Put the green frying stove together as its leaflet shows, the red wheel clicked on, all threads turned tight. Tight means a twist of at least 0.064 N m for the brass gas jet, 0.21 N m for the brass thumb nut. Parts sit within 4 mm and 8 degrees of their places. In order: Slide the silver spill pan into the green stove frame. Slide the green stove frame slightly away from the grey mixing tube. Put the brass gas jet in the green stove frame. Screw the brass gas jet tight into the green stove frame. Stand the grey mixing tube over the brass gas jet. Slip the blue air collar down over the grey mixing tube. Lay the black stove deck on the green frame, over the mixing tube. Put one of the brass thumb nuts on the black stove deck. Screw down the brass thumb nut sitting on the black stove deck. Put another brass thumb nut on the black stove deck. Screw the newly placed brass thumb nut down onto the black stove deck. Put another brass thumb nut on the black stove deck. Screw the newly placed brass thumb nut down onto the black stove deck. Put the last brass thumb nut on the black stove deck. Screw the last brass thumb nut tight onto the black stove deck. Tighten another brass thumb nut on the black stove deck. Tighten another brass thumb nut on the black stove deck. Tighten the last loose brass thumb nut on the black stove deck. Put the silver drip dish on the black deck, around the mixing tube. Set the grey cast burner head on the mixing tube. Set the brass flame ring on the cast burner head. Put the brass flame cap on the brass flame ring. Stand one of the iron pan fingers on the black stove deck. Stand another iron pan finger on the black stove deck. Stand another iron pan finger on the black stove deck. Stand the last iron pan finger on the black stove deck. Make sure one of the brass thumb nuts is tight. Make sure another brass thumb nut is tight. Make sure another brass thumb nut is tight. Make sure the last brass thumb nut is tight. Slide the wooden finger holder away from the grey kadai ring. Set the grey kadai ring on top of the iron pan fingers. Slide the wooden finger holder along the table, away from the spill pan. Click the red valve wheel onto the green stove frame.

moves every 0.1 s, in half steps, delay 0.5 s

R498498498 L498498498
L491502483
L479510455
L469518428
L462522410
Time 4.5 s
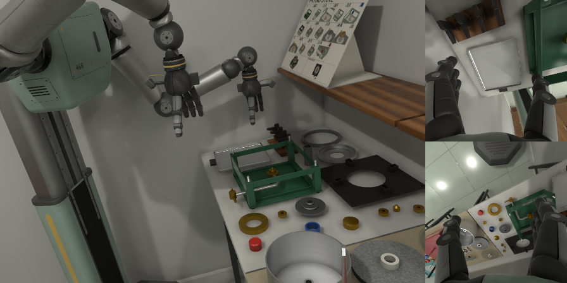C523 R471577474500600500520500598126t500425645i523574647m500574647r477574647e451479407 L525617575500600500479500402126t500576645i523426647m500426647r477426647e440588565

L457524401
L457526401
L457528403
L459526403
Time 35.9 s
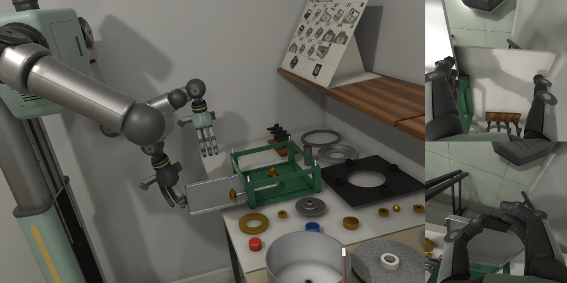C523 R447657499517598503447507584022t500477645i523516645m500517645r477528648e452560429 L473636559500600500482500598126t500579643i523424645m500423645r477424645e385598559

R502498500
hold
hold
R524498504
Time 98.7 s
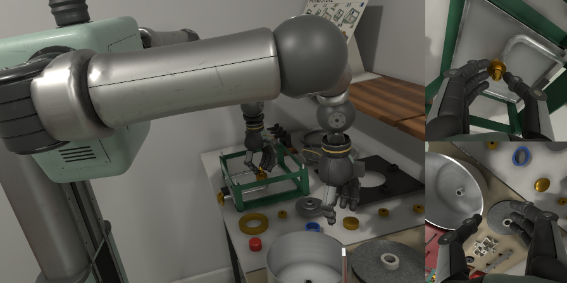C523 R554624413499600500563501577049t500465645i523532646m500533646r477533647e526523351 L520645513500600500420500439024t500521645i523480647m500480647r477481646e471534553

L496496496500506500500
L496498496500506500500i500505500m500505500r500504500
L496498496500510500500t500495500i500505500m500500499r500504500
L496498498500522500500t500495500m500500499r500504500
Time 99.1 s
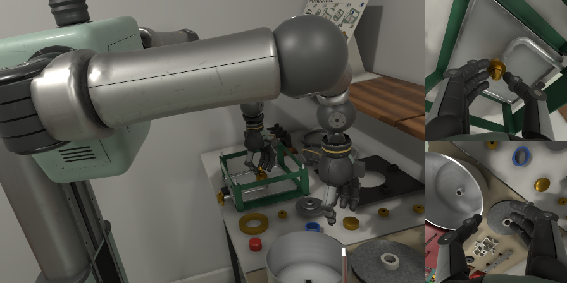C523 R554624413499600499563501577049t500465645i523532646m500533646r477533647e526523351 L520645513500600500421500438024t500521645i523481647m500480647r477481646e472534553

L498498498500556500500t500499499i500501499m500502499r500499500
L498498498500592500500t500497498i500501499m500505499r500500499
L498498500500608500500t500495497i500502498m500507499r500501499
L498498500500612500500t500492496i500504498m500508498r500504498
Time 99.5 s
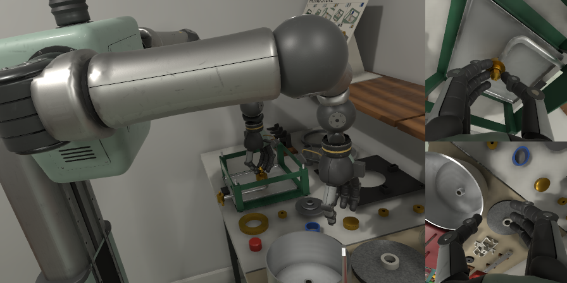C523 R554624413499600499563501577049t500465645i523532646m500533646r477533647e526523351 L520645513500600500418500443016t500516645i523486647m500483647r477485646e472534553

L498498500500614500500i500503499e508494497
L498498500502612500500
L498498500502612500500t500494498i500501500r500501500
L498498498500612500500
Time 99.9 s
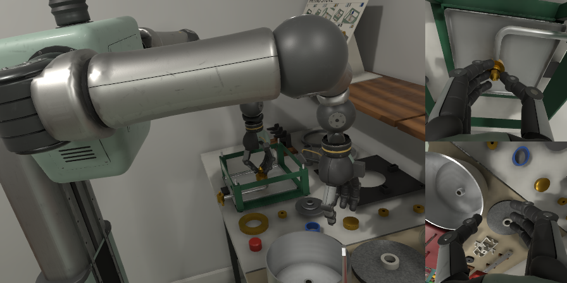C523 R554624413499600500563501577049t500465645i523532646m500533646r477533647e526523351 L519645513500600500400500499014t500514644i523488646m500483647r477486646e471534553

L498498498500612500500
L498498498502612500500t500493498i500501500m500508498r500501500e510494497
L498498498502614500500
L498498496500612500500
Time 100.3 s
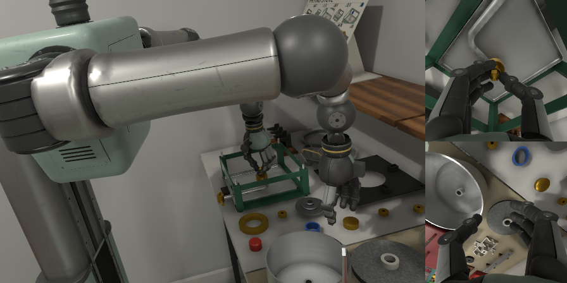C523 R554624413499600500563501577049t500465645i523532646m500533646r477533647e526523351 L520645514500600500434500575012t500513643i523491645m500483647r477490644e472533553

L498498496500612500500i500501500m500509497r500501500
L498498496502612500500t500492497
L498498496502612500500e514492495
L496498496502614500500
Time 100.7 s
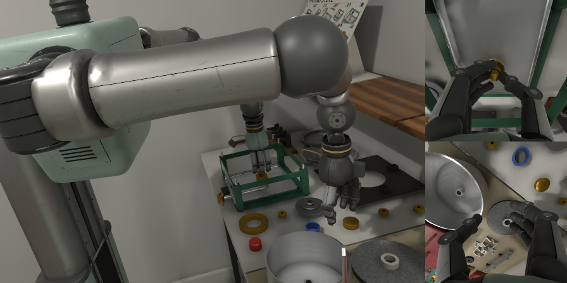C523 R554624413499600499563501577049t500465645i523532646m500533646r477533647e526523351 L520645514500600500514500599012t500513644i523492645m500483647r477490645e472532553

L496500496502614500500
L496500498502612502500
L496498498502612502500
L494498498500612500500
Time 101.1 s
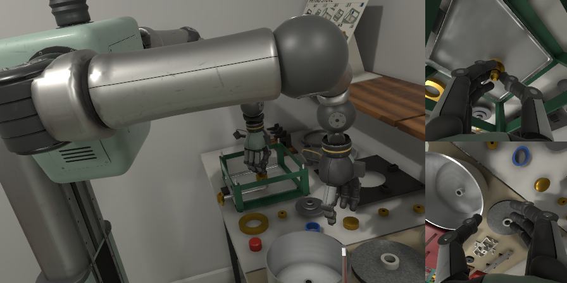C523 R554624413499600499563501577049t500465645i523532646m500533646r477533647e526523351 L521645513501600500583500556012t500514644i523493645m500484647r477491645e473532553

L494498498500612500500e506494498
L494500498502612500500
L494500498502614500500
L494498498500612500500
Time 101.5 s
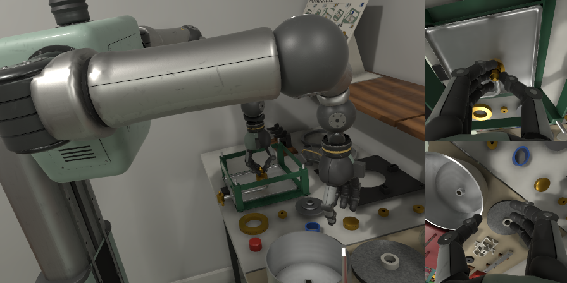C523 R554624413499600500563501577049t500465645i523532646m500533646r477533647e526523351 L521645513500600500596500473012t500513644i523493645m500484647r477491645e474531553

L494498500500612500500e506494498
L496500500500606500500m500509497
L496498500502566500500
hold
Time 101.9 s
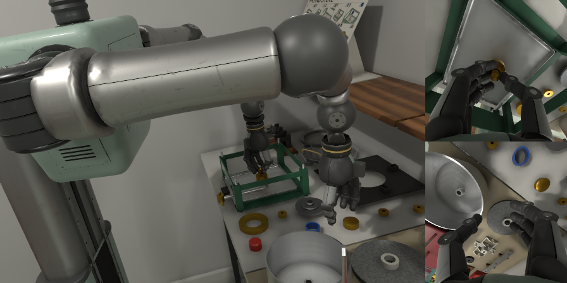C523 R554624413499600500563501577049t500465645i523532646m500533646r477533647e526523351 L520645512500600500543500410012t500514644i523493645m500484647r477491645e475530553

hold
hold
L498498500500498500500t500496499m500505499
L498498502500494500500t500499500m500501500
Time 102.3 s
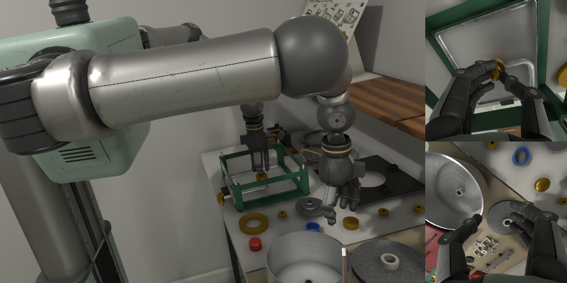C523 R554624413499600500563501577049t500465645i523532646m500533646r477533647e526523351 L520645513500600500474500403012t500513644i523493645m500484647r477491645e475529553

L498498502500492500500t500501500i500499500m500499500r500499500
L498498504500486500500
L498500502500448500500t500501499i500498500m500498499r500498500
L498500500500408500500i500498500m500498500r500498500
L498498500500390500500t500504499i500494500m500495500r500494500
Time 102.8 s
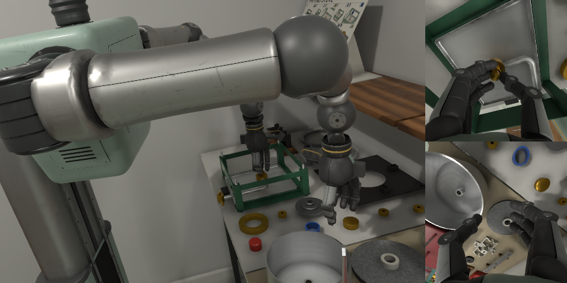C523 R554624413499600500563501577049t500465645i523532646m500533646r477533647e526523351 L520645513500600500474500403013t500514645i523493645m500483647r477491645e475529553

L500498500500386500500t500505500i500491501m500497500r500493501e502502500
L500498498500384498500t500505500i500491502m500499500r500493502
L500496498500384498500r500495502
L496498498500388500500i500496501
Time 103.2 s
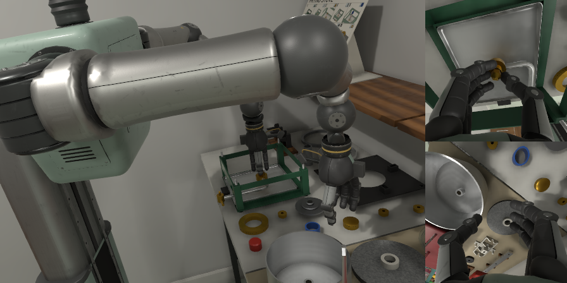C523 R554624413499600500563501577049t500465645i523532646m500533646r477533647e526523351 L519645513500600500512500401017t500517645i523491645m500482646r477489645e474530553

L498498496500388500500t500500501e508500497
L498498496500388500500t500499500r500499500
L498498496498386500500r500499500
L498498498498386500500t500499500
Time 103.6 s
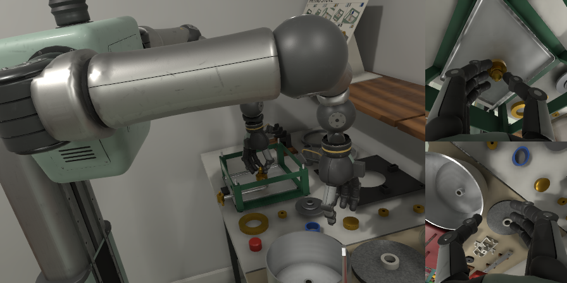C523 R554624413499600500563501577049t500465645i523532646m500533646r477533647e526523351 L520645513500600500584500445025t500522645i523483646m500480647r477482646e473531553

L498498498500386500500
L498498498500386500500e506500498
L498498498500386500500
L500496498500386500500
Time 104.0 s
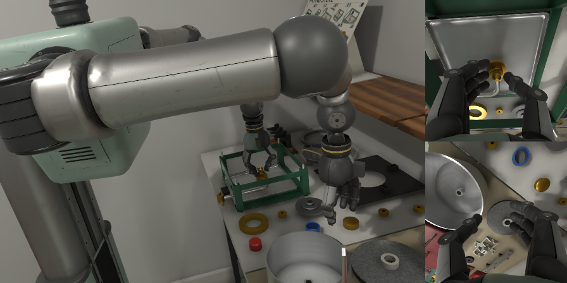C523 R554624413499600500563501577049t500465645i523532646m500533646r477533647e526523351 L520645513500600500596500527024t500522645i523481646m500480647r477481647e473532553

L500498498500386500500
L500498498500388500500
L498498498500388500500
L498498498500386500500e506500498
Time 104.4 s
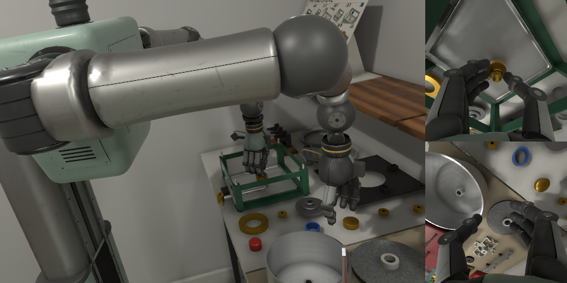C523 R554624413499600500563501577049t500465645i523532646m500533646r477533647e526523351 L520645513500600500542500591024t500521645i523481646m500480647r477481647e473532553

L498498498500386498500
L500498500500388498500
L498498500500386500500
L498496500500386500500
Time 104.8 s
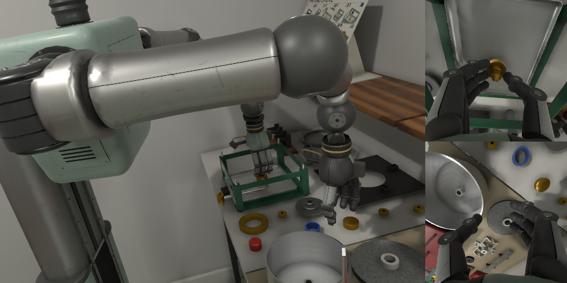C523 R554624413499600500563501577049t500465645i523532646m500533646r477533647e526523351 L520645513500600500458500591024t500521645i523481646m500480647r477481647e472534553

L498498498498386500500e502498500
L498498498498386498500
L500498498500394500500
L496498498500434500500
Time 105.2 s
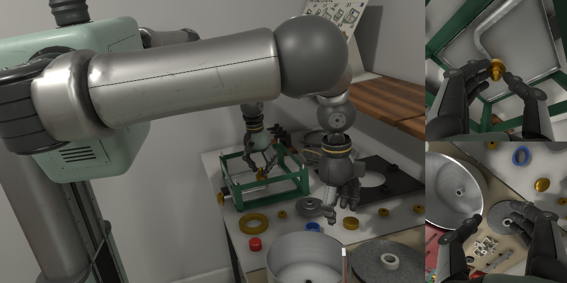C523 R554624413499600500563501577049t500465645i523532646m500533646r477533647e526523351 L520645513500600500404500527024t500521645i523481646m500480647r477481647e472534553

L498498498500478500500
hold
hold
Lt500498500i500501500m500502500r500502500
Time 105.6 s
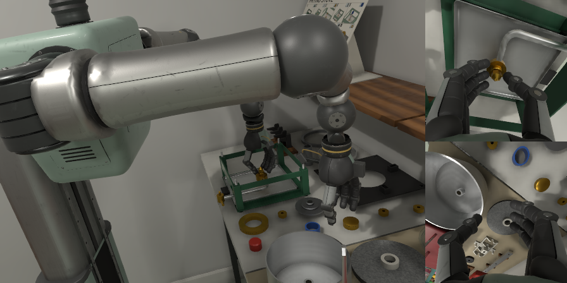C523 R554624413499600500563501577049t500465645i523532646m500533646r477533647e526523351 L520645513500600500416500446024t500521645i523481646m500480647r477481647e472534553

L496498496t500495500i500505500m500505500r500505500
hold
L494496496t500495500i500505500m500505500r500505500
L494496496502506500500t500495500i500505500m500501500r500505500
L496498496502518500500t500495500i500505500r500505500
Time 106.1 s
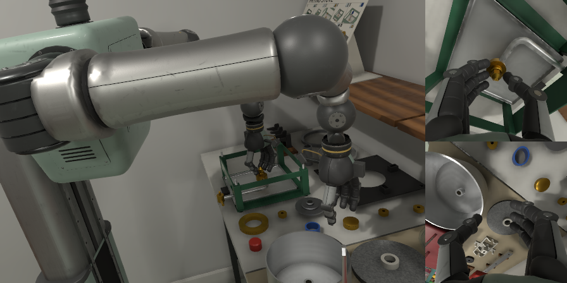C523 R554624413499600500563501577049t500465645i523532646m500533646r477533647e526523351 L520645513500600500421500438024t500521645i523481646m500480647r477481647e472534553

L496498498500554500500t500495500i500505500m500501499r500505500
L498498498500500500500t500495500i500505500r500505500
Lt500501500i500505500r500505500
Lt500501500i500505500r500505500
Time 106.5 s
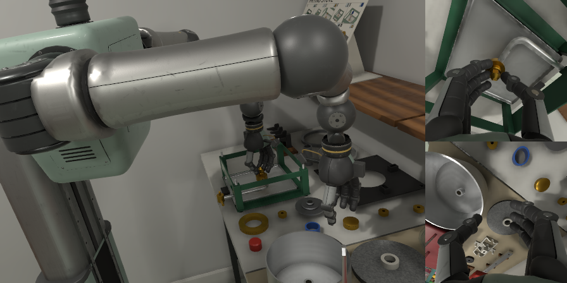C523 R554624413499600499563501577049t500465645i523532646m500533646r477533647e526523351 L519645513500600500420500440016t500516645i523486647m500483647r477486647e471534553

Lt500498499i500500499r500501500
Lt500494498i500500499r500500499
Lt500493498m500503499r500500499
L498496498500510500500t500488495i500503499m500506498r500503498
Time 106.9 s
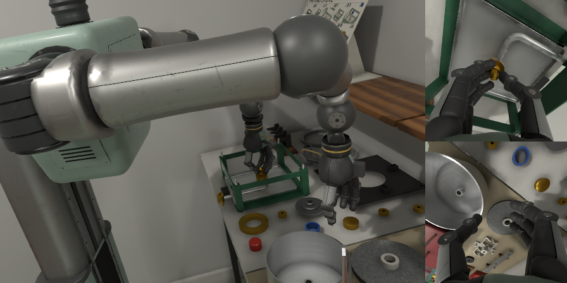C523 R554624413499600500563501577049t500465645i523532646m500533646r477533647e526523351 L519645513500600500418500443014t500513645i523492647m500481647r477492647e471535553

L496496498500522498500t500482492i500507497m500510497r500507497
L496498498500530498500t500482491i500507497m500511496r500507497
L498498498500534500500m500512496
L500496500500526500500t500485493i500503499m500514496
Lm500515495
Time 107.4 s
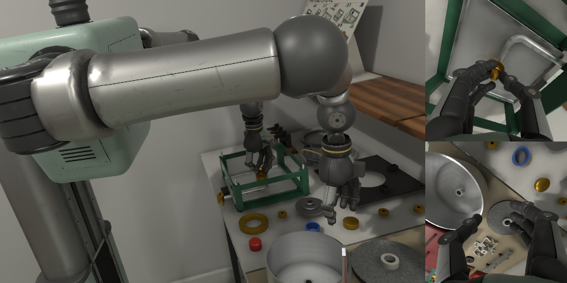C523 R554624413499600500563501577049t500465645i523532646m500533646r477533647e526523351 L519645513500600500416500446013t500512645i523493646m500482647r477494646e471535553

hold
Lr500501500
L502496498500500500500
L502496498500510500500
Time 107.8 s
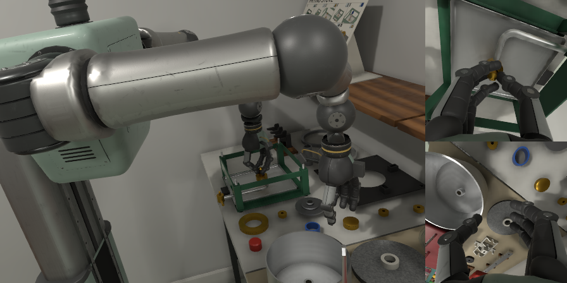C523 R554624413499600500563501577049t500465645i523532646m500533646r477533647e526523351 L519645513500600500406500465011t500509644i523500643m500480647r477500643e471535554

L500496500500522500500
L500496500500522500500
hold
hold
L502496498500504498500
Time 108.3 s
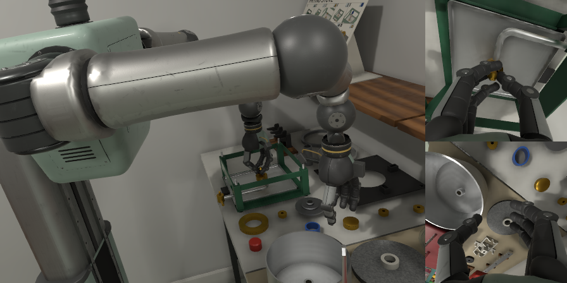C523 R554624413499600500563501577049t500465645i523532646m500533646r477533647e526523351 L519645513500600500405500469011t500509644i523501643m500480647r477501643e471535554

L502496498500524498500
L502496500500546500500
L502496500500556500500i500501500m500516495e512494495
L502496498500558500500
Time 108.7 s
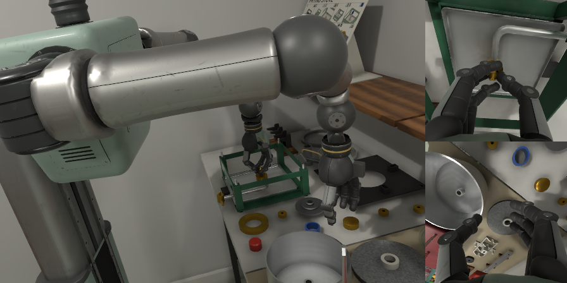C523 R554624413499600500563501577049t500465645i523532646m500533646r477533647e526523351 L518645513500600500402500479011t500509644i523501643m500480647r477502643e471535554

L502496498502558500500
L502496498502558500500
L502496498500558500500
L502496496500558500500
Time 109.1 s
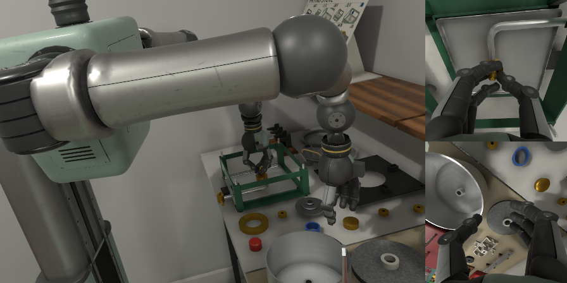C523 R554624413499600499563501577049t500465645i523532646m500533646r477533647e526523351 L519645513500600500400500507011t500509644i523501643m500480647r477502643e471534554

L500496496500558500500
L500496496500558500500
L500496496500558500500
L500496494500558500500
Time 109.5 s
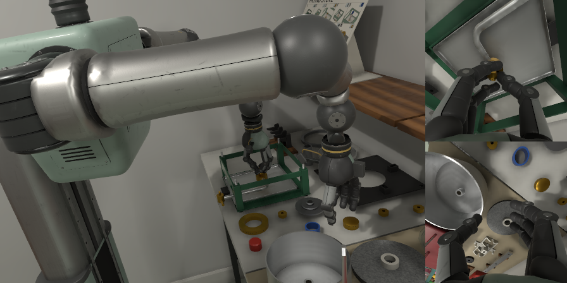C523 R554624413499600499563501577049t500465645i523532646m500533646r477533647e526523351 L519645514500600501410500544011t500509644i523502643m500480647r477502643e471534554

L500496494500558500500
L500496494500558500500
L498496494500560500500e510492497
L498496494500558500500
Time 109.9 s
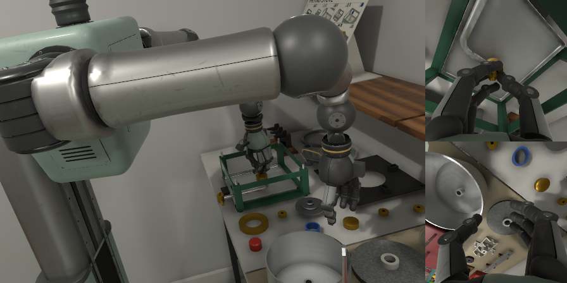C523 R554624413499600499563501577049t500465645i523532646m500533646r477533647e526523351 L519645514500600500441500581011t500509644i523502643m500480647r477502643e471534554

L498496494500558500500
L495496492500558500500
L495496492500558500500
L496496494500558502500
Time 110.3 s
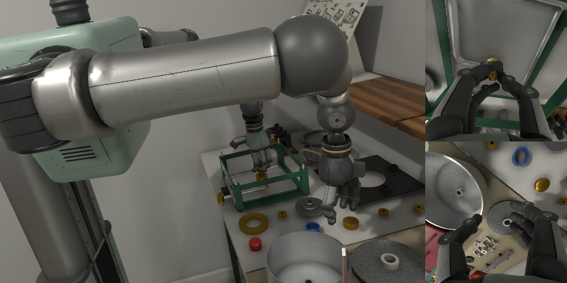C523 R555624413499600499563501577049t500465645i523532646m500533646r477533647e526523351 L520645514500600500481500598011t500509645i523502643m500481647r477502643e472533554

L496496494502558502500
L496496494502560500500
L494496494500560500500
L494498494500558502500
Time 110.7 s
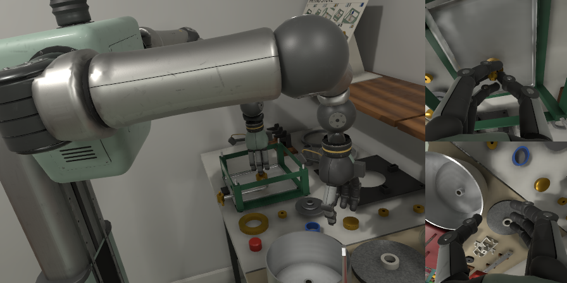C523 R555624413499600499563501577049t500465645i523532646m500533646r477533647e526523351 L521645514501600500525500597011t500509645i523502643m500481647r477502643e472532553

L494498494500558502500
L492496495500558500500
L492496495500558500500e506496498
L492498497502560500500e508494497
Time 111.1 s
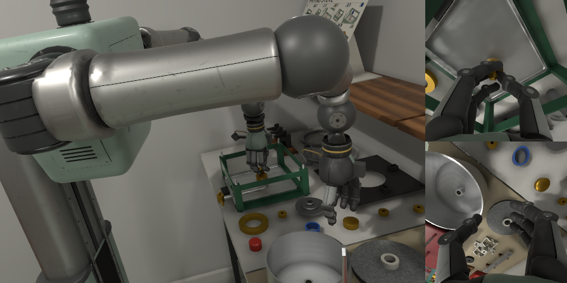C523 R555624413499600500563501577049t500465645i523532646m500533646r477533647e526523351 L521645514501600500563499577011t500509645i523502643m500481647r477502643e472533553

L492496497502558502500e508498497
L492496497500558502500e506500498
L492498497500558502500e506500498
L492496499502554500500e504494500
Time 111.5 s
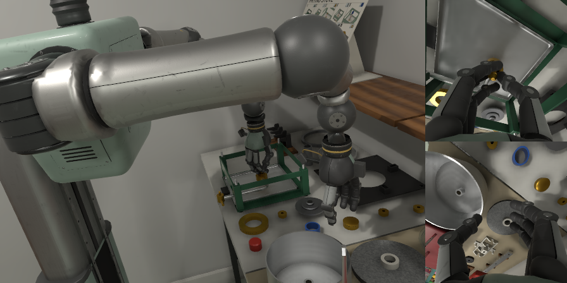C523 R555624413499600499563501577049t500465645i523532646m500533646r477533647e526523351 L521645513501600500588499548011t500510645i523502643m500481647r477502643e473533553

L492496499502534500500e506498498
hold
hold
hold
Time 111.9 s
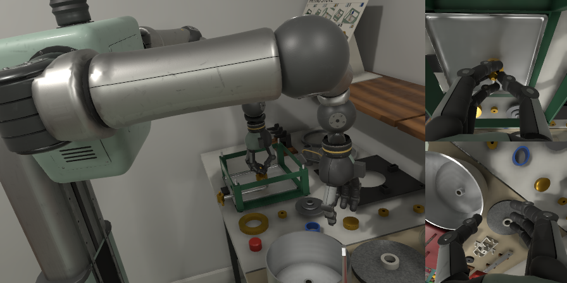C523 R555624413499600500563501577049t500465645i523532646m500533646r477533647e526523351 L521645513500600500600500501011t500510645i523502643m500481647r477502643e474532553

L492498501500522500500
L490498501500546502500
L490496501500554502500
L492498501500554500500
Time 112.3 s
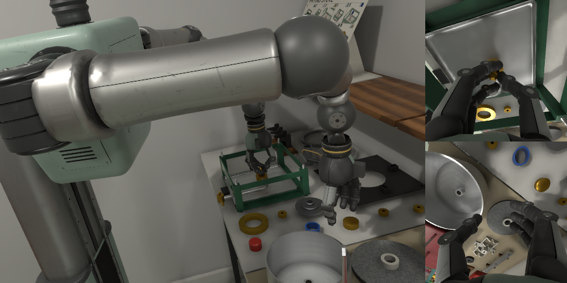C523 R555624413499600500563501577049t500465645i523532646m500533646r477533647e526523351 L521645513501600500599499486011t500510645i523502643m500481647r477502643e474532553

L492498501502554500500
L490496501502554500500m500516494
L492498503500554502500
L492498503500554502500
